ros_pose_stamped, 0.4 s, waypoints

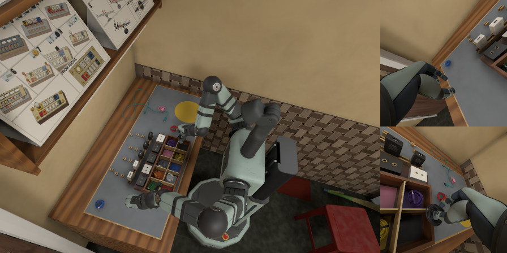R 390 -173 96, 1 1 -100, 70 -71 0, 3, tips 13 30 104, 13 54 105, 6 38 53, -8 36 47. L 501 292 159, 0 0 -100, -100 0 0, 13, tips 13 -21 105, 13 -58 105, 5 -36 62, -8 -34 55. Base. Camera 292 559 1224, 4 -59 -81, -97 -21 10
right_pose: {position: {x: 0.3902, y: -0.1732, z: 0.0962}, orientation: {x: -0.926, y: -0.378, z: -0.007, w: 0.002}}
right_gripper: {position: 0.0031}
right_thumb: {thumb_x: 0.0128, thumb_y: 0.0303, thumb_z: 0.1042}
right_index: {index_x: 0.0131, index_y: 0.0539, index_z: 0.1053}
right_middle: {middle_x: 0.0059, middle_y: 0.0381, middle_z: 0.0527}
right_ring: {ring_x: -0.0083, ring_y: 0.0359, ring_z: 0.0471}
left_pose: {position: {x: 0.5011, y: 0.2917, z: 0.1594}, orientation: {x: 0.708, y: -0.706, z: 0.002, w: 0.000}}
left_gripper: {position: 0.0134}
left_thumb: {thumb_x: 0.0125, thumb_y: -0.0211, thumb_z: 0.1048}
left_index: {index_x: 0.0127, index_y: -0.0577, index_z: 0.1053}
left_middle: {middle_x: 0.0052, middle_y: -0.0364, middle_z: 0.0623}
left_ring: {ring_x: -0.0083, ring_y: -0.0339, ring_z: 0.0554}
base: {forward: 0.0000, left: 0.0000, turn_left: 0.000}

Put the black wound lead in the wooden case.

right_pose: {position: {x: 0.3724, y: -0.1467, z: 0.0911}, orientation: {x: -0.936, y: -0.353, z: -0.003, w: 0.004}}
right_gripper: {position: 0.0003}
right_thumb: {thumb_x: 0.0139, thumb_y: 0.0405, thumb_z: 0.1010}
right_index: {index_x: 0.0147, index_y: 0.0424, index_z: 0.1019}
right_middle: {middle_x: 0.0059, middle_y: 0.0381, middle_z: 0.0526}
right_ring: {ring_x: -0.0082, ring_y: 0.0355, ring_z: 0.0475}
left_pose: {position: {x: 0.5011, y: 0.2913, z: 0.1591}, orientation: {x: 0.708, y: -0.707, z: 0.001, w: 0.000}}
left_gripper: {position: 0.0129}
left_thumb: {thumb_x: 0.0124, thumb_y: -0.0210, thumb_z: 0.1048}
left_index: {index_x: 0.0125, index_y: -0.0573, index_z: 0.1052}
left_middle: {middle_x: 0.0051, middle_y: -0.0366, middle_z: 0.0619}
left_ring: {ring_x: -0.0083, ring_y: -0.0340, ring_z: 0.0546}
